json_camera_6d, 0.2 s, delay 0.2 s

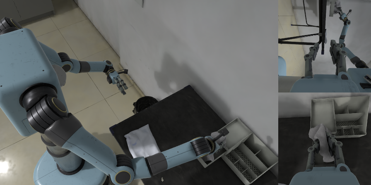R 374 240 1129, 59 10 80, 54 69 -48, 5. L -91 -8 1461, 54 70 -47, 4 -57 -82, 36. Camera 1185, 2 -58 -81
{"right": {"position": [0.374, 0.240, 1.129], "rotation": [0.605, -0.714, -0.353, 0.536, 0.693, -0.482], "gripper": 0.005}, "left": {"position": [-0.091, -0.008, 1.461], "rotation": [0.843, -0.421, 0.335, 0.038, -0.574, -0.818], "gripper": 0.036}}

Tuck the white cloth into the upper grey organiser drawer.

{"right": {"position": [0.368, 0.265, 1.157], "rotation": [0.644, -0.706, -0.296, 0.536, 0.692, -0.483], "gripper": 0.007}, "left": {"position": [-0.091, -0.009, 1.461], "rotation": [0.843, -0.421, 0.334, 0.038, -0.574, -0.818], "gripper": 0.036}}
